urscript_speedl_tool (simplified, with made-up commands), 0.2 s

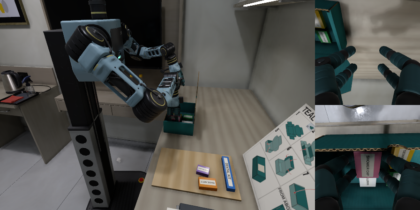R 82 493 792, 9 100 -3, 24 1 97, 39, tips 19 -27 130, 19 28 131, -19 28 131, -19 -28 131. L 136 378 1018, 37 93 -6, 16 0 99, 40, tips 19 28 131, 19 -28 131, -19 -28 131, -19 28 131. Base. Camera 1389, -1 46 89, 100 2 0

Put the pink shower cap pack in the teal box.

right: speedl(in_tool([0.006, 0.002, 0.062, 0.01, -0.03, -0.01]), a=5)
right: rq_move(200)
right: set_thumb([0.000, 0.000, 0.000])
right: set_index([0.000, 0.000, 0.000])
right: set_middle([0.000, 0.000, 0.000])
right: set_ring([0.000, 0.000, 0.000])
left: speedl(in_tool([0.000, 0.000, 0.000, 0.00, 0.00, 0.00]), a=5)
left: rq_move(165)
left: set_thumb([0.000, 0.000, 0.000])
left: set_index([0.000, 0.000, 0.000])
left: set_middle([0.000, 0.000, 0.000])
left: set_ring([0.000, 0.000, 0.000])
set_base([0.000, 0.000, 0.00])
